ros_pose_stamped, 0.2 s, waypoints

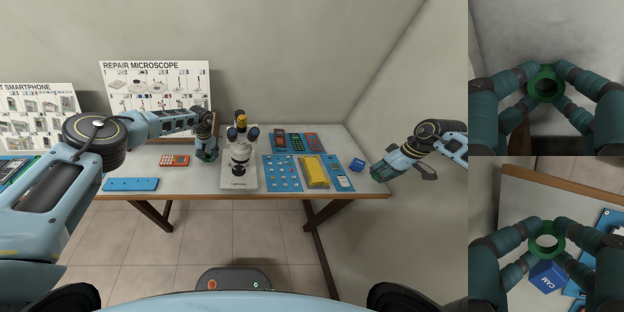R 454 -558 865, 1 0 -100, -26 97 0, 9, tips 19 -11 130, 19 14 130, -19 14 130, -19 -14 130. L 588 115 817, 0 0 -100, 0 100 0, 11, tips 19 14 130, 19 -13 130, -19 -14 131, -19 14 130. Base. Head 0 50. Camera 131 -2 1370, 64 0 -77, 0 -100 0
right_pose: {position: {x: 0.4545, y: -0.5578, z: 0.8655}, orientation: {x: -0.131, y: 0.991, z: 0.000, w: 0.003}}
right_gripper: {position: 0.0088}
right_thumb: {thumb_x: 0.0190, thumb_y: -0.0106, thumb_z: 0.1300}
right_index: {index_x: 0.0186, index_y: 0.0144, index_z: 0.1299}
right_middle: {middle_x: -0.0186, middle_y: 0.0138, middle_z: 0.1302}
right_ring: {ring_x: -0.0186, ring_y: -0.0136, ring_z: 0.1302}
left_pose: {position: {x: 0.5880, y: 0.1149, z: 0.8171}, orientation: {x: 0.001, y: 1.000, z: -0.001, w: 0.000}}
left_gripper: {position: 0.0110}
left_thumb: {thumb_x: 0.0191, thumb_y: 0.0142, thumb_z: 0.1305}
left_index: {index_x: 0.0186, index_y: -0.0130, index_z: 0.1303}
left_middle: {middle_x: -0.0186, middle_y: -0.0138, middle_z: 0.1306}
left_ring: {ring_x: -0.0186, ring_y: 0.0135, ring_z: 0.1303}
base: {forward: 0.0000, left: 0.0000, turn_left: 0.000}
head: {pan: -0.001, tilt: 0.872}

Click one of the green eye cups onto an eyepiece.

right_pose: {position: {x: 0.4543, y: -0.5570, z: 0.8652}, orientation: {x: -0.132, y: 0.991, z: 0.001, w: 0.001}}
right_gripper: {position: 0.0000}
right_thumb: {thumb_x: 0.0182, thumb_y: 0.0004, thumb_z: 0.1250}
right_index: {index_x: 0.0196, index_y: -0.0046, index_z: 0.1209}
right_middle: {middle_x: -0.0176, middle_y: -0.0051, middle_z: 0.1212}
right_ring: {ring_x: -0.0176, ring_y: 0.0064, ring_z: 0.1202}
left_pose: {position: {x: 0.5877, y: 0.1146, z: 0.8180}, orientation: {x: 0.003, y: 1.000, z: 0.001, w: -0.001}}
left_gripper: {position: 0.0000}
left_thumb: {thumb_x: 0.0188, thumb_y: 0.0049, thumb_z: 0.1268}
left_index: {index_x: 0.0186, index_y: 0.0008, index_z: 0.1240}
left_middle: {middle_x: -0.0186, middle_y: 0.0002, middle_z: 0.1246}
left_ring: {ring_x: -0.0186, ring_y: 0.0003, ring_z: 0.1238}
base: {forward: -0.0004, left: 0.0001, turn_left: 0.000}
head: {pan: -0.003, tilt: 0.871}
